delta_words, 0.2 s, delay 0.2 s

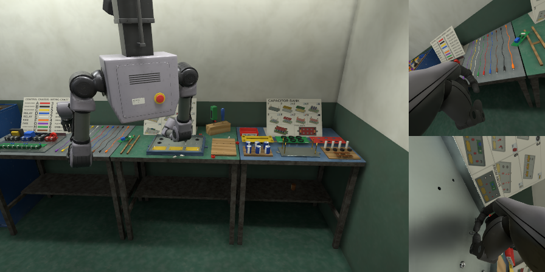R -136 788 1724, 50 86 2, 4 -5 100, 0, tips 16 36 108, 22 54 110, 5 43 67, -12 41 60, -27 39 54. L -755 592 1377, 0 100 0, 44 0 -90, 6, tips 16 -31 108, 22 -61 109, 5 -43 74, -11 -40 66, -27 -38 60. Base. Camera 1599, 0 40 92, 100 1 0

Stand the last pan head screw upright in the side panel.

R left 4 near 1 tipaway 2 ccw 2 tipright 11 open 1t500503499i500498498m500500500r500500500l500500500 L right 0 close 1t500499500i500501500m500500500r500500500l500500499 B500500500
